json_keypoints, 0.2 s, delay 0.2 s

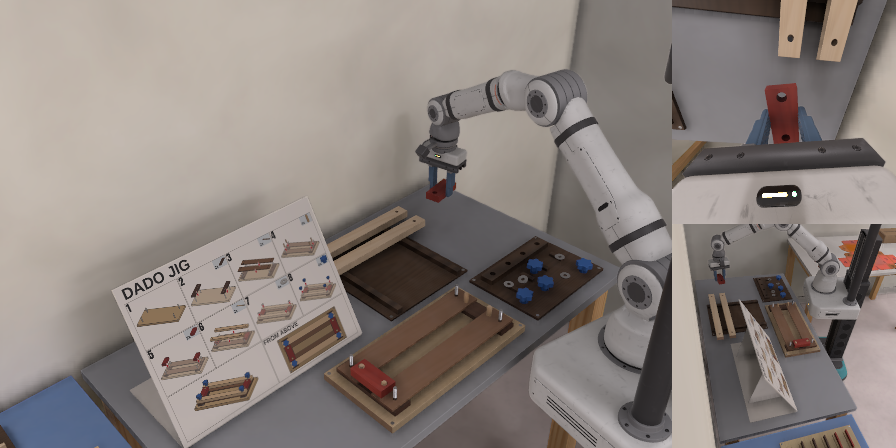R 710 7 944, 1 0 -100, 93 37 1, 37. Base. Camera -594 1032 1922, 73 -40 -55, -50 -87 -4
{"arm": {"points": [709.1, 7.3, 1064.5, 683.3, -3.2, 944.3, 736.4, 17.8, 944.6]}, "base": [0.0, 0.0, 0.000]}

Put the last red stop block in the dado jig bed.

{"arm": {"points": [629.9, 46.4, 1065.6, 621.8, 39.8, 945.6, 637.4, 52.3, 945.6]}}
